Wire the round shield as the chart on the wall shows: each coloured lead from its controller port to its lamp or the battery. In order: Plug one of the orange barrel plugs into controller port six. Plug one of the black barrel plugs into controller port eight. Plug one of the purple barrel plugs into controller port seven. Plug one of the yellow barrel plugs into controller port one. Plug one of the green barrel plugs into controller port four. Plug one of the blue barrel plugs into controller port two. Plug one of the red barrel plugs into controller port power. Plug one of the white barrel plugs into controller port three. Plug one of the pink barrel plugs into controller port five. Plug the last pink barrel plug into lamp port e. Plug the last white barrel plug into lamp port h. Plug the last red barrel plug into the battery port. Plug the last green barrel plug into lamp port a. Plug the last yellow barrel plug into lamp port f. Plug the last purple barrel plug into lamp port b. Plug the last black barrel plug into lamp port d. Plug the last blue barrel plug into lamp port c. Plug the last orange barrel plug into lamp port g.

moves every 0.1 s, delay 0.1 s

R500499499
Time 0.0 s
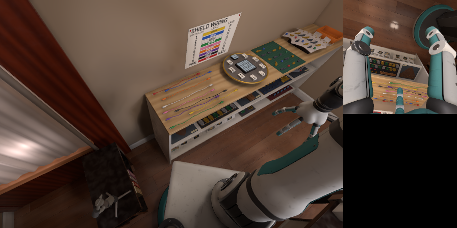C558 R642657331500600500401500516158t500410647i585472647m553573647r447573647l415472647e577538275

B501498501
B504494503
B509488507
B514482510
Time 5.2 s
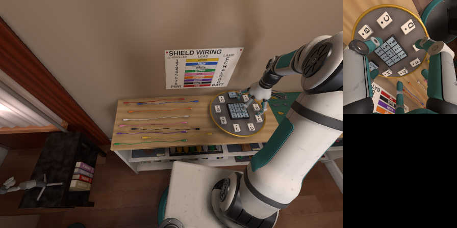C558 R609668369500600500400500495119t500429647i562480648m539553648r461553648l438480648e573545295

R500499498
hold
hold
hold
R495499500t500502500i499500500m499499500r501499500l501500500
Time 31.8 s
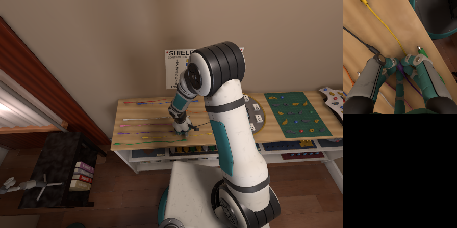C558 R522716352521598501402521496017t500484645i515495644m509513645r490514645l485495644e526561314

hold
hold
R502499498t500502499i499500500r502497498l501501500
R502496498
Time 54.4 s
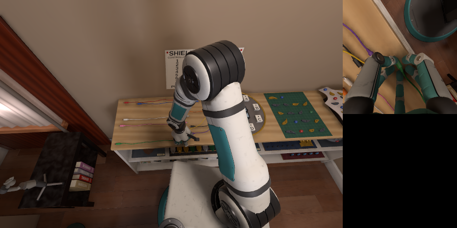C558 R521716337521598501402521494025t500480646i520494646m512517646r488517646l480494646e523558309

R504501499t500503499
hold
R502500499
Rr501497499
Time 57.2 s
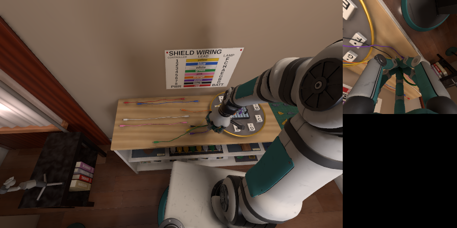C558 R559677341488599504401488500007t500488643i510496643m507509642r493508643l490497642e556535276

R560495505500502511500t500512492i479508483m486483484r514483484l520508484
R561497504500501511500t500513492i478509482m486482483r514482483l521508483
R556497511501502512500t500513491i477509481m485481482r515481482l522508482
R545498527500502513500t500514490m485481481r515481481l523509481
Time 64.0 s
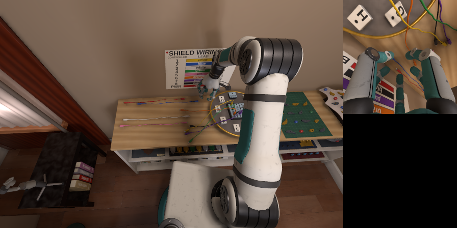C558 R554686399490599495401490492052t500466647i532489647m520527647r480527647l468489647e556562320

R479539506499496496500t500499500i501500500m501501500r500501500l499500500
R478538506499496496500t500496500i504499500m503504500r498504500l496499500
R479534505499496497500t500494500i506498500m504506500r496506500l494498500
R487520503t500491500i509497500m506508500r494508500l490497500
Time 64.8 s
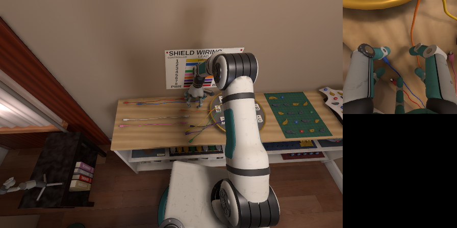C558 R541709403499600491401498484077t500453647i544485647m527538647r472538647l455486647e547579332

R501499499
R502499499
hold
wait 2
R501505499
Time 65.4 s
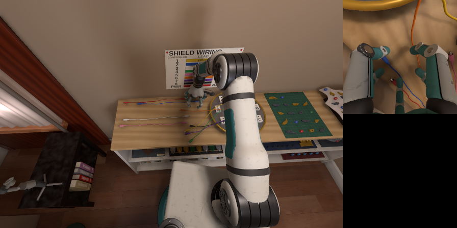C558 R541709403499600491401498484079t500453647i546485647m528539647r472539647l454485647e547579332

R501511500
R501514500
R501512500t500502500i498501500m499498500r502498500l502501500
R501507499t500504499i495502499m497496499r503496499l505501499
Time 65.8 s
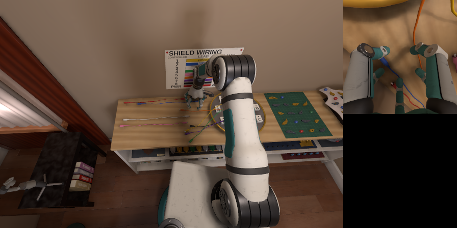C558 R541713403499600491401498484079t500453647i546485647m528539647r472539647l454485647e547582333

R501502498t500508498i489504497m493491497r507491497l511503497
R501499498t500503500i498501500m499498500r502498500l502501500
Rt500503499i496501499m498497499r503496499l504502499
R501499498t500499501i502499501m502502501r499502501l498500501
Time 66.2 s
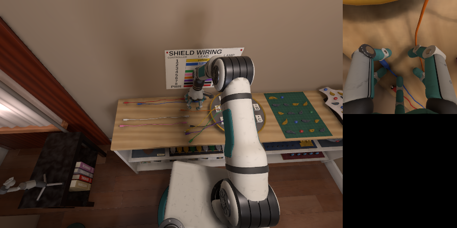C558 R541715403499600491401498484065t500459646i538488645m523533645r476532645l462487645e547583334

Rt500501501i500500501m500500501r500500501l500500501
Rt500500501i499500500m500500501r501499500l501500500
R502499498t500508498i489504497m493491497r507491497l511503497
Rt500515495i480507493m488483493r513483493l520506493
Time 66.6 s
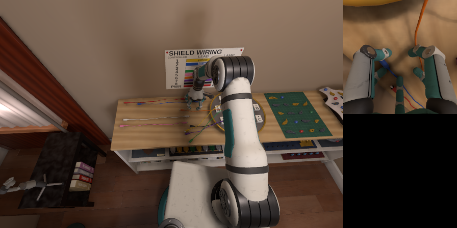C558 R541715403499600491401498484067t500459647i539487646m524534646r476533647l460487646e547583334

R501499499t500501500i501500501m500500501r499501501l499499501
Rt500498502i505498503m503504503r497504503l496499503
R501499498t500495503i506498504m504505504r496505504l494498504
Ri500500501m500500501r500500501l500500501
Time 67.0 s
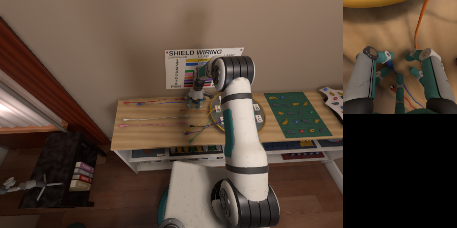C558 R542715403499600491401498484053t500464646i532490645m520528645r480527645l467489645e547583334

R502499498t500507498i489503497m493491497r507491497l510503497
Rt500501500i499500500m499499500r500499500l501500500
Rt500506499i493502498m495494498r504494498l507502498
Rt500499501i502499502m501502502r499502502l498499502
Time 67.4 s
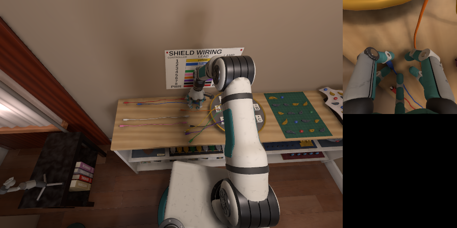C558 R542715402499600491401498484045t500467646i528491645m517524645r483524645l471491645e548583334

R501497499t500503500i499500501m500499501r500500501l501501501
R501487499i498501500m499498500r501498500l502501500
R500478500t500509497i488504495m492489495r508489495l512504495
R498479502502502496500t500501500i498501500m499498500r501498500l502500500
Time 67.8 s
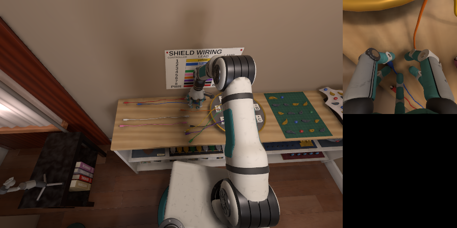C558 R542714402499600491401498484044t500469646i528490646m518524646r482524646l471491646e548581333

R496487504504503492500t500503501i498501501m499498501r501498501l502500501
R495491505505503490500i501500503m501501503r499501503l499500503
R495491504505504490500t500503501i498501501m499498501r501498501l502501501
R495491504505504490500t500505500i496501500m497497500r503497500l503501500
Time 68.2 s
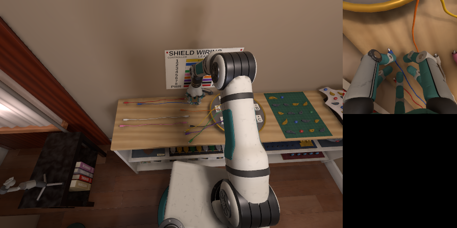C558 R541707405508600496401508487035t500473646i524492646m515520646r485520646l476492646e544577331

R496491504505503491500t500505500l504501500
R498494502503502494500t500506498i492502497m495493497r505493497l508503497
Rt500501500i500500501m500499500r500499500l500500501
Rt500502499i498501499m499498499r501498499l502501499
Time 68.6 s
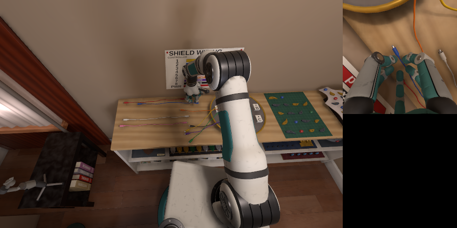C558 R540704407521598502402521493025t500479646i520493646m512517646r488517646l480493646e540576329

Rt500506497i492503496m495494496r505494496l508503496
Rt500501500i499501500m499500500r501500500l501500500
Rt500498502i503499502m502503502r498503502l498499502
hold
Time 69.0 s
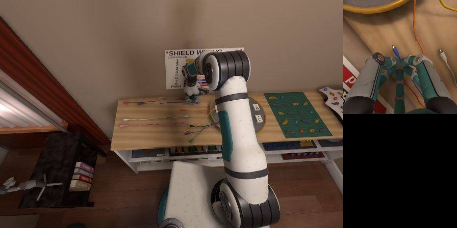C558 R539704407521598501402521493015t500483644i514496643m508512643r492512643l485495644e540576329

R505509501500504500500t500498501
R513525503500509500500
R514530503500509500500l499500500
R508523501
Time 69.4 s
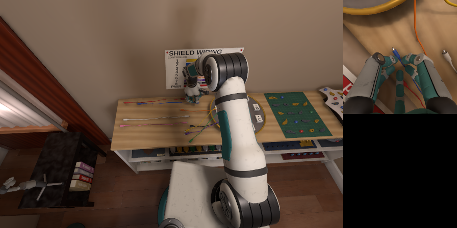C558 R542709408521598500402521499025t500479647i520494647m512517646r488517646l481494647e541580332

R505512499
R507503499i499500500l501500500
R508503498m500499500r500499500
R507503498500500501500t500502499i494502497m497495497r503495497l506502497
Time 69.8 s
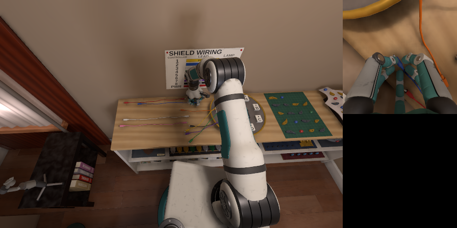C558 R545715408521598499402521503025t500481646i520494647m512517647r488517647l480494647e542585334

R505501498t500503499i494502497m496494497r504494497l506502497
R504501498t500503499i494502497l506502497
R503500498
hold
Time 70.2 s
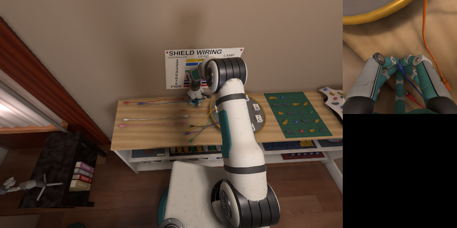C558 R547716408521598499402521503017t500482645i514495644m510513645r491513644l486495644e543585334

hold
hold
R501498499
R501495499m498496498r502498499
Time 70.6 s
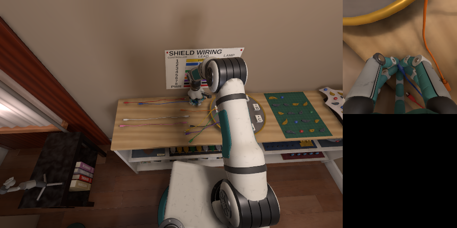C558 R547716408521598499402521503017t500483645i513496644m510513645r490513644l487496644e543585334

R501488499t500502499i498501499m497496498r503497498l501501499
R501480499t500504499i497501499m497496498r503497498l502501499
R501470499t500504499i496501499m497496498r503496498l504501499
R501467498t500504498i495502498m496496497r504496497l505501498
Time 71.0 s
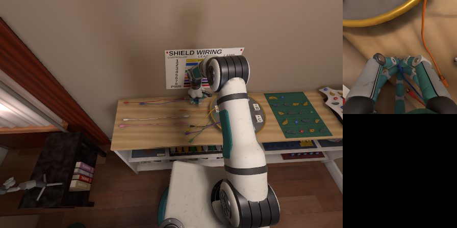C558 R547711408521598499402521503013t500484644i512496643m508511644r492511644l488496643e543582333

R500477499t500504498i494502497m495494497r505494497l506502497
Rt500505498i493503496m494493496r505493496l507503496
R501499499t500505498i492503495m494493495r506493495l508504495
R501499499t500506497i491504494m494492494r506492494l509504494
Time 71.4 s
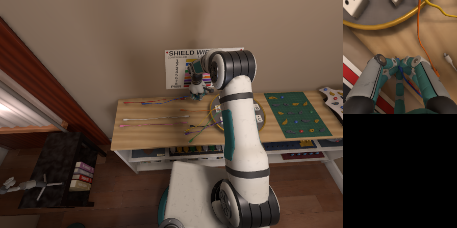C558 R547702408521598499402521503010t500486644i511496643m508510644r492510644l489496643e544576330

Ri490504493m493491493r507492493l510504493
Rt500507496i489504493m492491493r508491493l511504493
Ri488505492m492490492r508490492l512505492
Rt500508495i487505491m491489491r509490492l513505492
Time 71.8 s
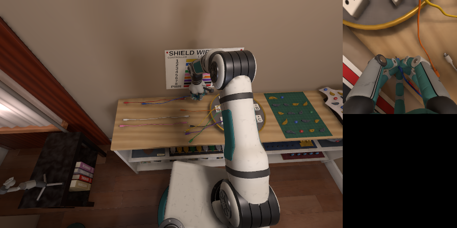C558 R547702408521598499402521503008t500487644i511496643m507509643r493509643l489496643e544576330

R503495498500500501500t500509495i486505490m490488490r509489491l514505491
R513477493501501507500t500509494i485505490r510488490l515506490
R524459488502501513500t500510494i484506489m489487489r511487490l516506489
R529450486502501515500i483506488m488486488r511486489l517506488
R530453485501501515500t500511493i482506487m488485487r512486488l518507487
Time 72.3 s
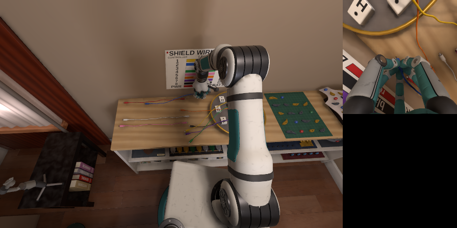C558 R552694405511599501401511504008t500488643i510497643m507509643r493509643l490497643e549568324

R534460483500501516500i481506486m487484486r512485486l518507486
R541469480500501516500t500512492i480507485m487484485r513484485l519507485
R547481477501501516500t500513492i479507484m486483484l520508484
R550492475501501515500t500513491i478508483r514483484l521508483
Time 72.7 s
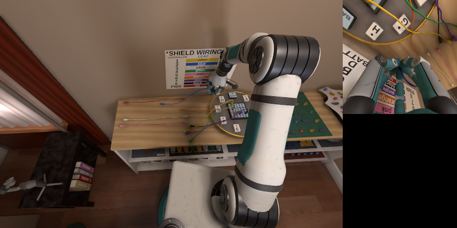C558 R566677398488599502401488506007t500488643i510496643m507508643r493509643l490497643e561556314

R552497474501501515500t500514491m485482483l522508483
R552497475500501515500t500515490i477508481m484481481r515482482l523509481
R552497475500501515500i476508480r516481481l524509481
R550497481501501515500t500516489i475509479m483480479r516480480l524509479
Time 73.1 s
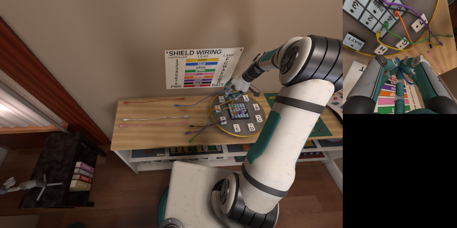C558 R587674388466594504406466507006t500488643i510497643m507508643r493509643l490497643e576555309

R545499500501501516500m483479479l525509479
R537504519500501516500i474509478r517479479l525509478
R523519523500500512500
R511532518500500507500
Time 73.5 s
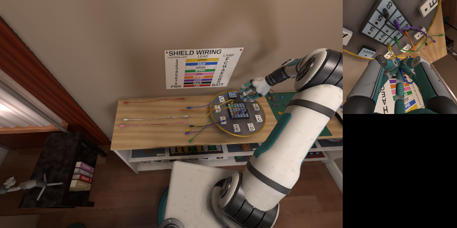C558 R605674388445583506417445508006t500489643i510497643m507508643r493508643l490497642e592567313

R503537508t500518488i474508479m483478479r516478479l526508479
R499533502
R498519499
hold
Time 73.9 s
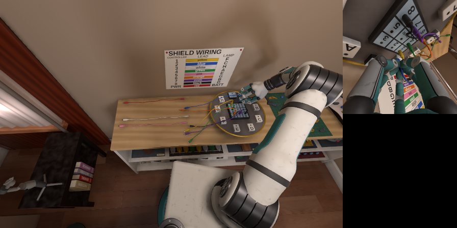C558 R608688392440580505421439508006t500489643i510496643m507508643r493508643l490497643e598582319

hold
R500499499
hold
hold
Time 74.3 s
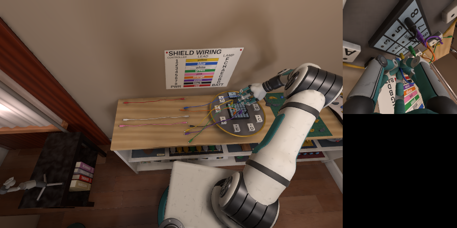C558 R608690393440580506421440508006t500489643i510496643m507508643r493508643l490497643e598582319

R499499499
hold
R499499500
hold
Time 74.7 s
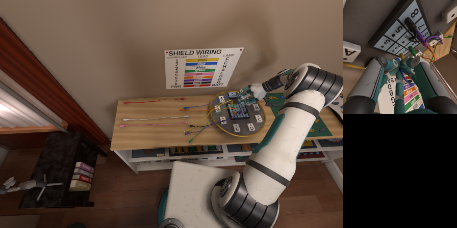C558 R608690393440580506421440508006t500489643i510496643m507508643r493508643l490497643e598582319

R499499499
hold
hold
R500504499501500498500
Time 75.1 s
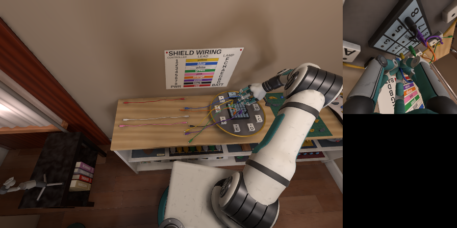C558 R608690393440580506421440508006t500489643i510496643m507508643r493508643l490497643e598582320

R500510499501500496500
R500510499
R500508499
R500507499
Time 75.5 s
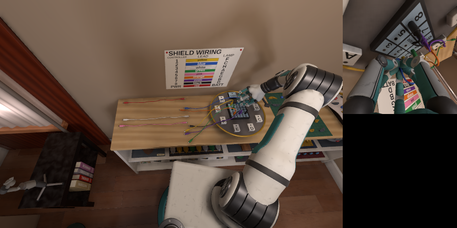C558 R608693393443582506419442508006t500489643i509496643m507508643r493508643l490496643e597583320

R499507499
R499508499
R498509499
R499509499500501499500
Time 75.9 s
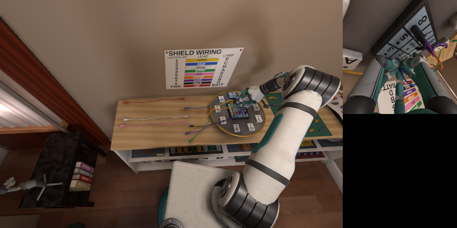C558 R608696393443582506419442508006t500489643i510497643m507508643r493508643l490497643e598585321

R499509499
R499506499500500500500
hold
hold
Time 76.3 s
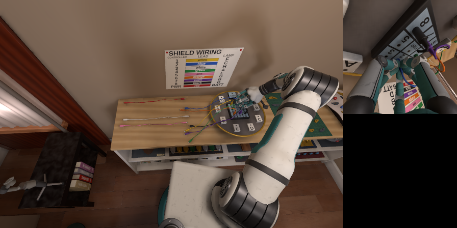C558 R608697393443582507418443508006t500489643i510497643m507508643r493509643l490497643e598585321

R499503499t500515489i477508481m484480481r516480481l524507481
R499500499t500506496i488504492m492490492r508490492l512504492
Rt500494502i504499501m502504501r498503501l496498501
Rt500490504i510497504m505509504r495508504l490497504
Rt500489504i511496504m506509504r494509504l489496504
